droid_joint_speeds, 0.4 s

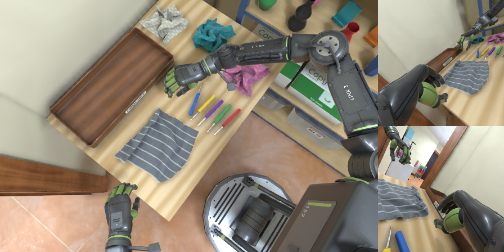R joints 93 43 -125 73 29 33 66, 611 -152 78, 25 53 -81, 48 66 58, 23, tips 15 28 124, 21 66 125, 4 66 125, -13 67 122, -27 69 109. L joints 46 65 -50 108 94 -36 -7, 500 195 110, 13 -42 -90, -76 54 -37, 24, tips 15 -27 124, 21 -66 126, 4 -67 125, -13 -67 122, -28 -69 109. Torso joints 382. Base. Camera 375 97 933, 14 -21 -97, -81 -59 1

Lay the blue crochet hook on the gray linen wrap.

[0.37, 0.13, -0.23, 0.59, 0.08, -0.88, 0.29, 0.76, 0.000, 0.000, 0.000, 0.000, 0.000, 0.000, 0.000, 0.000, 0.000, 0.000, 0.000, 0.000, 0.000, 0.000, 0.000, 0.00, 0.00, 0.00, 0.00, 0.00, 0.00, 0.00, 0.75, 0.000, 0.000, 0.000, 0.000, 0.000, 0.000, 0.000, 0.000, 0.000, 0.000, 0.000, 0.000, 0.000, 0.000, 0.000, 0.000, 0.000, 0.000, 0.000]
